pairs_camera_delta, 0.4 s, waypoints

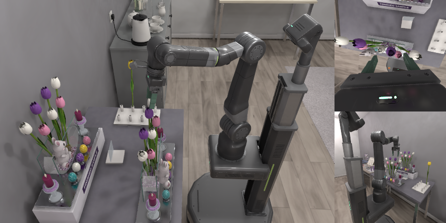R -68 -45 1130, -17 84 51, -20 -54 82, 74. Base. Camera 1123, -1 -77 -64

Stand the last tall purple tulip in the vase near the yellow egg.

position x=+60 y=-16 z=-1 rotation rx=+3.4 ry=+1.9 rz=-2.4 grip=+1 | base forward=+0 left=+0 turn_left=+0.0
